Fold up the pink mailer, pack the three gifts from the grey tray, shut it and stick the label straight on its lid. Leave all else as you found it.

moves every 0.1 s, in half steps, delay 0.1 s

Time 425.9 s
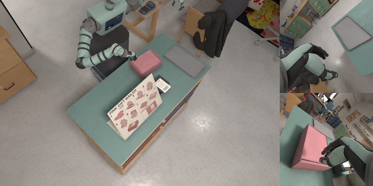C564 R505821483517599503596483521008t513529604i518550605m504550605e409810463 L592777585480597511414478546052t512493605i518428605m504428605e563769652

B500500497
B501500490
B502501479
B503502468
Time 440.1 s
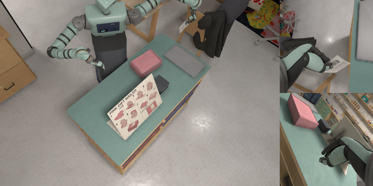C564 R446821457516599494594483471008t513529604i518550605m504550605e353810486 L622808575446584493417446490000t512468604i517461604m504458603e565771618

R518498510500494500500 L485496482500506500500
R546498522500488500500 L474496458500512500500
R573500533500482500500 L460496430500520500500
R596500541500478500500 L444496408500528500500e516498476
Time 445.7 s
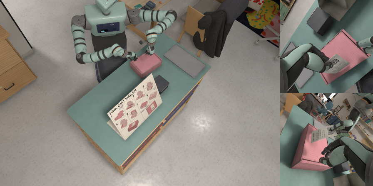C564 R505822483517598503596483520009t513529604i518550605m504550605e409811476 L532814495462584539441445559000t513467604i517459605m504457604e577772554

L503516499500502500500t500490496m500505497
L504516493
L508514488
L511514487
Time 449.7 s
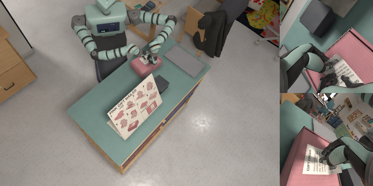C564 R534834496517598504596483520009t513528605i518550605m504550605e434813487 L540834486462584539441445560000t512467604i517459605m503458603e578781550

R498514499
hold
R499508502t500499500
hold
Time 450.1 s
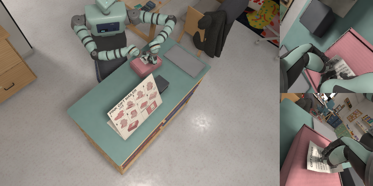C564 R534836495517598503596483520007t512530604i518550605m504550605e434814487 L540833486462584539441446560000t512467604i517459605m503458603e578781550

hold
Lt500495498i500503499m500503498
Rt501498500 Lt500499500i500500501m500501500
Lt500501500i500499500m500499500
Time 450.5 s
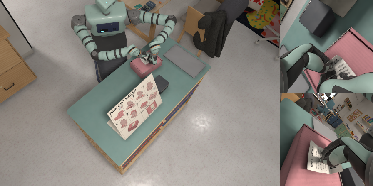C564 R534836495517598503596483520007t512530604i518550605m504550605e434814487 L540834486462584539441445560000t512468604i517459605m503457603e578781550

Rt501497501 Lt500502500i500499501m500498500
Lt500502500i500498501
Lt500503500i500498500m500498499
Lt500507500i500487500m500491500
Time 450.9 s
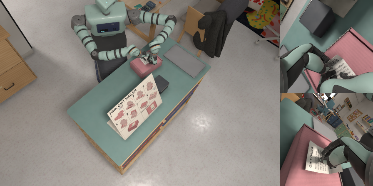C564 R534836495517598503596483520007t512530604i518550605m504550605e434814487 L540834486462584539441446560002t512470604i517456606m503454604e578781550

Rt501496501 Li500487498m500489501
Lt501504500i500486497m501491501
L500496500i500496499m501494501
Li500501501
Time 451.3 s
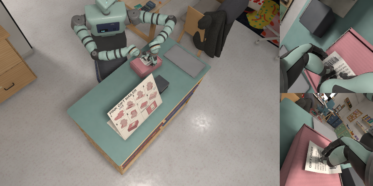C564 R534836495517598503596483520008t512530604i518550605m504550605e434814487 L540834486462584539441445560020t512476604i518442604m504443605e578781550

Rt501495502 L501496498t500500501
L501496496i500503501
Rt502495502 L504498495m499503500
L508498490i500501500m499504500
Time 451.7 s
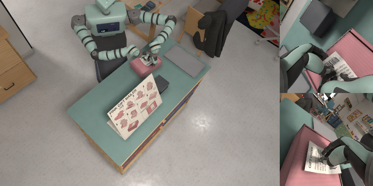C564 R534836495517598503596483520008t512530604i518550605m504550605e434814487 L541834486462584539441445560020t513476605i517445605m504441605e578781550

L514498484
L515498480m500502500
Rt502494501 L518498477
L515496482
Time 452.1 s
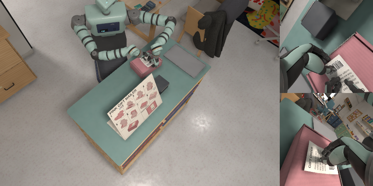C564 R534836495517598503596483520008t513530605i518550605m504550605e434814487 L544834482462584539441445560017t513476605i517446605m503445605e578782548

L507496492
hold
Rt502494502
hold
R497498501 L506490508497504497500
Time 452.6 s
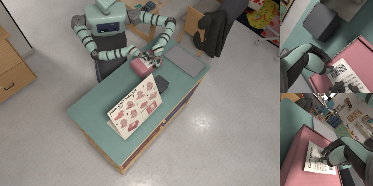C564 R534836495517598503596483520008t513529604i518550605m504550605e434814487 L546834480462584539441446560017t513476605i517446605m503446605e577782547

R497482501t502493502 L520476522490510492500
R510474489 L540458539481520487500
R530480466t499501499 L559440558474530483500
R537496460t498504498e542470525 L568434573471534480500
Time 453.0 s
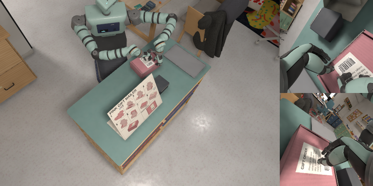C564 R537833492517599504596483520014t514523606i518550605m504550605e436812487 L553828485472590534445457572017t513476605i517446605m503446605e579780555

R528508467t499505499e534472520 L572438581471536480500
R516512478t499503499e521482513 L565448589474538483500
R503516491e509496505 L555466601480540489500
R498514499e503502503 L542480596487534494500
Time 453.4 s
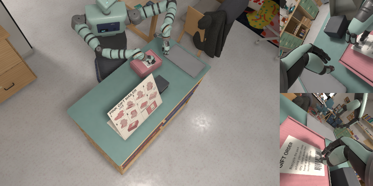C564 R543835486517599504596483520009t513528605i518550605m504550605e442806491 L569816503493598517464481591017t513476605i517446605m503446605e578770587

L530488575492524497500
L518494546496516499500
R498502499t501498501 L508500520
hold
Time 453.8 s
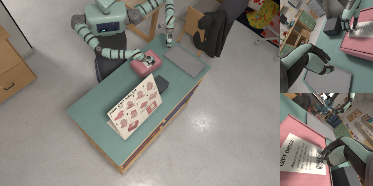C564 R543836486517598503596483520007t512530604i518550605m504550605e442806491 L575814517498599512479488597017t513476605i517446605m503446605e569766608

hold
L498496499500500500500
R499492504t499497501
R499476504e501478496
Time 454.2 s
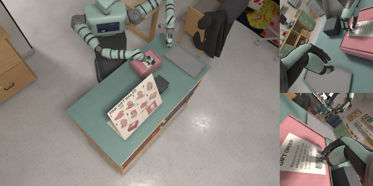C564 R543836486517598503596483520007t513530604i518550605m504550605e442806491 L575815517498599512480488597017t513476605i517446605m503446605e568766609

R486468516e485474482
R463478540t500501500e461490470
R449490559e450502466
R444498566
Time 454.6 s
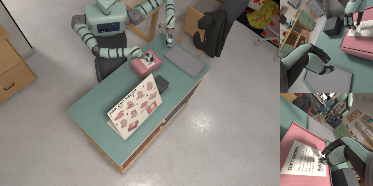C564 R538832491517598503596482520009t513528605i518550605m504550605e438803487 L575815517498599512480488597017t513476605i517446605m503446605e568766609

R451506558
R468512540
R482516521
R492516510
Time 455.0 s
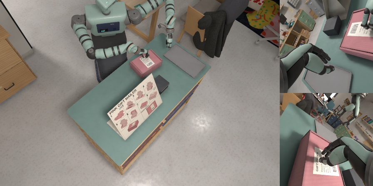C564 R530834501517598503596482520009t513529605i518550605m504550605e429804482 L575815517498599512480488597017t513476605i517446605m503446605e568766609

R497512503
R497510501
R499508502t501498500
hold
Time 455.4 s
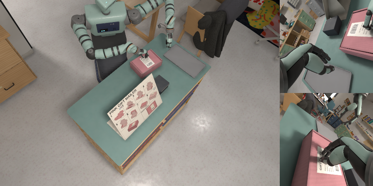C564 R529836502517598503596483520006t512531604i518550605m504550605e428805482 L575814517498599512480488597017t513476605i517446605m503446605e569766608

hold
Rt501497501
hold
R498494499t502490501i500506500m500506500
R497470497t502483500i500511500m500511500
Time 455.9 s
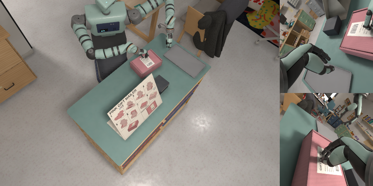C564 R529836502517599503596483520007t512530604i518550605m504550605e428805482 L575815517498599512480488597017t513476605i517446605m503446605e569766608

R485448482500502500500t501477499i500516500m500515500
R461442458499506502500t500487500m500512500
R444452435499510504500t499495500i500507500
R436464420501512504500t499501500
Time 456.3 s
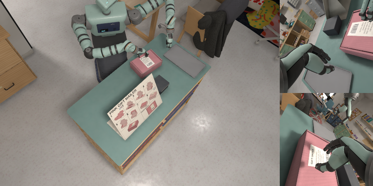C564 R524826495516599503597484517044t514509604i518566606m504566605e424800479 L575815517498599512480488597017t513476605i517446605m503446605e568766609

R433474416501512504500
R434478415498512506500
R433478416498512506500
R433478416500512506500
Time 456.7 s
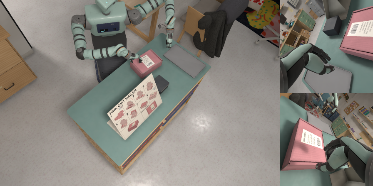C564 R510821476512599501599488508044t513511604i518567606m504568605e412796475 L575815517498599512480488597017t513476605i517446605m503446605e568766609

R439480425501512504500 L497496503
R452484442499510504500
R468488462499506504500
R486492485
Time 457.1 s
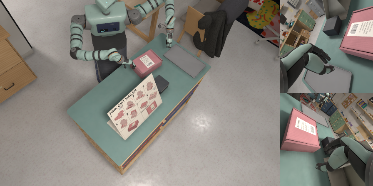C564 R498817460509600500600491500044t513511604i518567606m504568605e402794473 L575815517498599512480488597017t513476605i517446605m503446605e568766609

hold
hold
hold
hold
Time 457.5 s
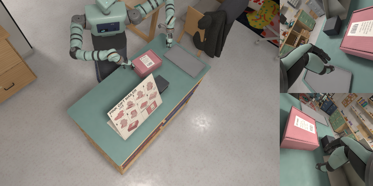C564 R498817459509600500600491500044t513511604i518567606m504568605e401793473 L575815517498599512480488597017t513476605i517446605m503446605e568766609

hold
hold
hold
hold
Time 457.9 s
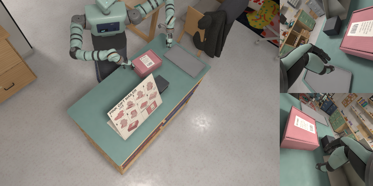C564 R498817459509600500600491500044t513511604i518567606m504568605e401793473 L575815517498599512480488597017t513476605i517446605m503446605e568766609

hold
hold
hold
hold
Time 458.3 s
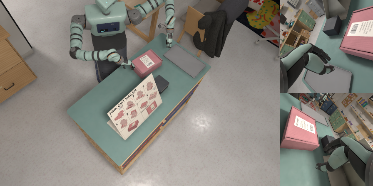C564 R498817459509600500600491500044t513511604i518567606m504568605e401793473 L575815517498599512480488597017t513476605i517446605m503446605e568766609

done
